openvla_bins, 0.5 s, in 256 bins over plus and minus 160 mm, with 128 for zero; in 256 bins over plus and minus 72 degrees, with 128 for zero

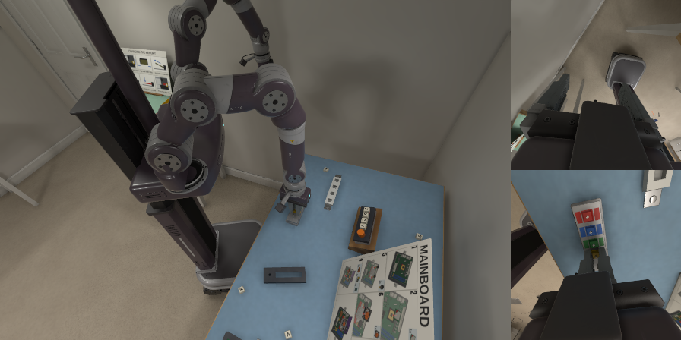R 147 145 884, 14 65 74, 89 24 -39, 13. L 48 -406 1157, 13 66 74, 5 74 -67, 94. Base. Camera 805, -13 -66 -74

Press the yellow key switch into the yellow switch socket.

129 133 134 128 128 128 1 127 128 128 128 128 128 255 128 128 128
